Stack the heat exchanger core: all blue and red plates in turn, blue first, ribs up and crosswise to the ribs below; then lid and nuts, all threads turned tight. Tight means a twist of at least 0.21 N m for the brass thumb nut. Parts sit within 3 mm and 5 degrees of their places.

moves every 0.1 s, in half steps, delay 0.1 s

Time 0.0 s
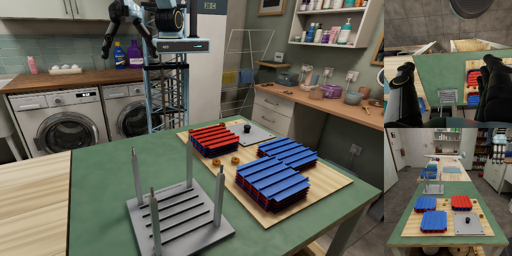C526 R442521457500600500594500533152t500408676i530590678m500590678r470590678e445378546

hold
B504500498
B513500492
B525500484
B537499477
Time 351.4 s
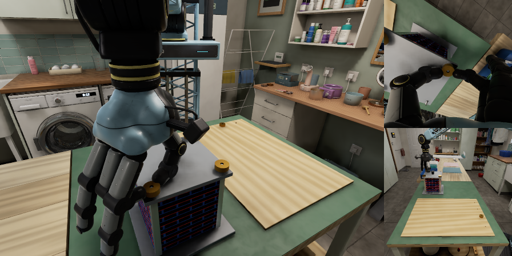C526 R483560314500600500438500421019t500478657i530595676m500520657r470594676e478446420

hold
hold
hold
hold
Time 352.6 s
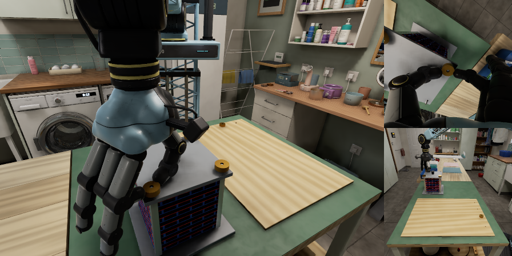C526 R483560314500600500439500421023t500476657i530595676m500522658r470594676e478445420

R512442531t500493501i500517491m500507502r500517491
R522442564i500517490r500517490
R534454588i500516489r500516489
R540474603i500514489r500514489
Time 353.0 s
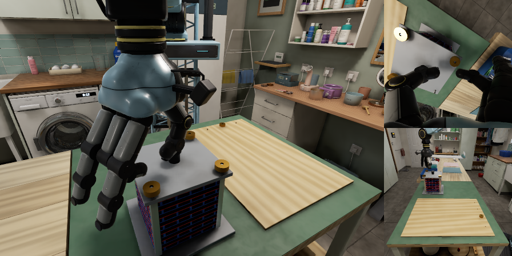C526 R486549320500600499439500421035t500470657i530609669m500528659r470609669e479432426

R545490614502498501500i500511492r500511492
R545494619t500500501r500507495
R549494625503496500500i500503498
R548498626i500501499
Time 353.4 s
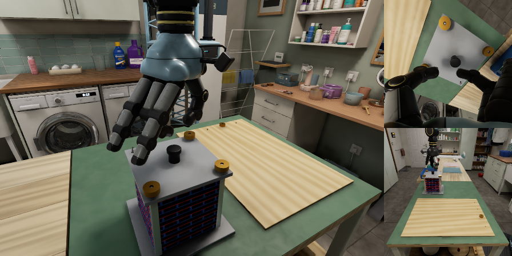C526 R495545344500600499440499420037t500468657i530624658m500529660r470624658e485411440

R548500626503496500500
R548498626m500501501
R549498625503498500500i500503497r500500499
R549500625503496500500m500501500e517452560
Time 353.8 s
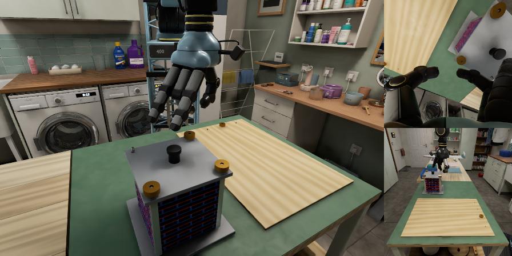C526 R506545371500600499442499419037t500468658i530622659m500529660r470624657e490396454

R549500625r500501499e515456559
R548498626502496501500e519460562
R549500625
R549506625503496500500
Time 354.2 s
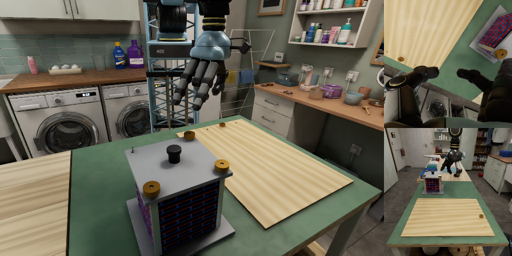C526 R516545398500600499444499417038t500468658i530623659m500530660r470625656e494386468

R547514623
R546522622503496500500
R545534619
R545546616502498501500
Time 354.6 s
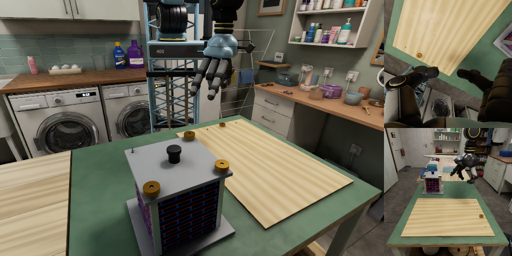C526 R526547422500600499445500416038t500468658i530623659m500530660r470625657e500380480

R542562607502498501500
R538580596
R529594577501498498500
R521602558
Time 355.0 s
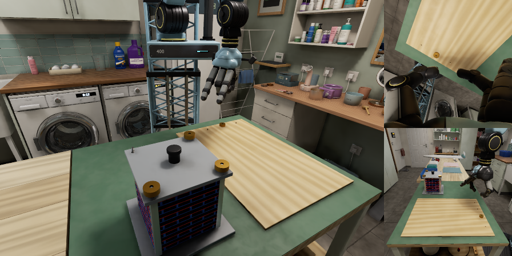C526 R536561449499600500447499415038t500468658i530623659m500530660r470625657e514384481

R513602542
R508596526
R505580514
R501558506
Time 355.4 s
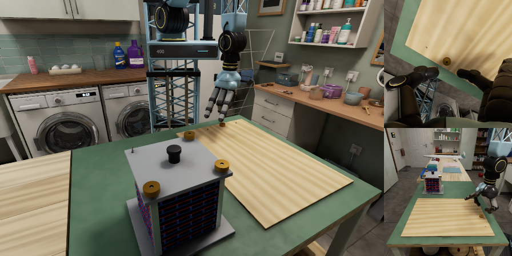C526 R540583459499600500448500415038t500468658i530623659m500530660r470625657e531399469

R499534502
R500514500
R500504500
hold
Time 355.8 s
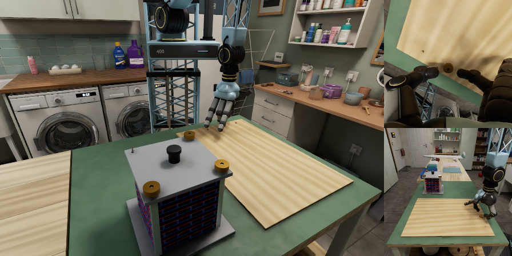C526 R540592459500600500447500415038t500468658i530623659m500530660r470625657e536407464

hold
hold
R493510502500498500500
R486522505
R488528503500498500500
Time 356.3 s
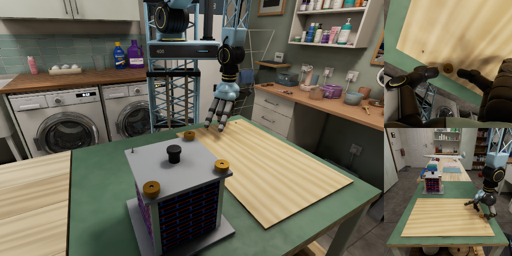C526 R540593460500600500448500415038t500468658i530623659m500530660r470625657e537408463

R490530503
R496528502
R497522500
R500512500
